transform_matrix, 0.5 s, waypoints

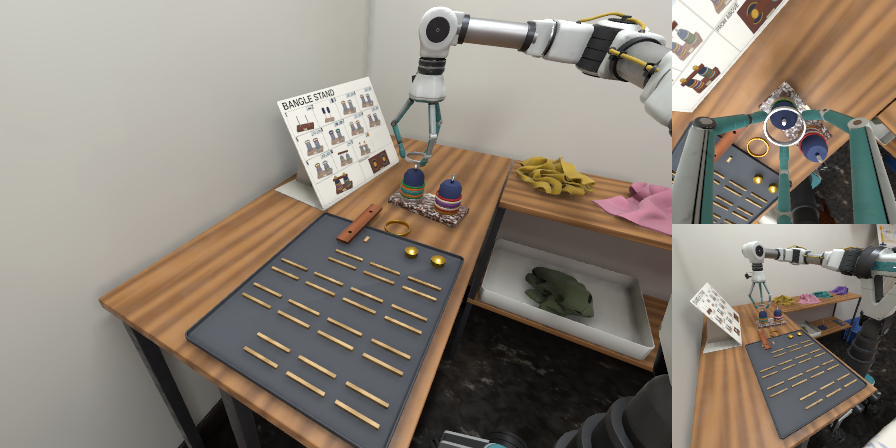R 513 -428 140, 0 0 -100, -98 -18 0, 60, tips 0 -35 199, 32 19 199, -31 18 199. Camera 270 389 485, 42 -71 -56, -85 -52 1
matrix: 0.182 -0.983 0.000 0.513 -0.983 -0.182 0.000 -0.428 0.000 0.000 -1.000 0.140; gripper: 0.060; thumb: 0.000 -0.035 0.199; index: 0.032 0.019 0.199; middle: -0.031 0.018 0.199

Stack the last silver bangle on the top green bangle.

matrix: 0.181 -0.983 0.000 0.513 -0.983 -0.181 -0.003 -0.427 0.003 0.001 -1.000 0.114; gripper: 0.045; thumb: 0.000 -0.027 0.198; index: 0.018 0.012 0.196; middle: -0.018 0.012 0.196
